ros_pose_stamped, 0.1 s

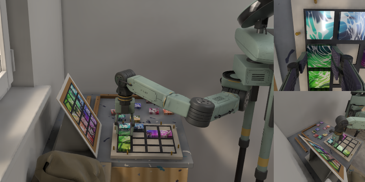R 721 72 40, 0 0 -100, -100 -1 0, 49. Base. Camera 707 1609 847, -2 -93 -37, -100 1 3
pose: {position: {x: 0.7209, y: 0.0719, z: 0.0404}, orientation: {x: -0.710, y: 0.704, z: 0.000, w: 0.001}}
gripper: {position: 0.0489}
base: {forward: 0.0000, left: 0.0000, turn_left: 0.000}

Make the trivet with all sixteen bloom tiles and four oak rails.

pose: {position: {x: 0.7210, y: 0.0718, z: 0.0404}, orientation: {x: -0.707, y: 0.707, z: 0.000, w: 0.001}}
gripper: {position: 0.0591}
base: {forward: 0.0000, left: 0.0002, turn_left: 0.000}
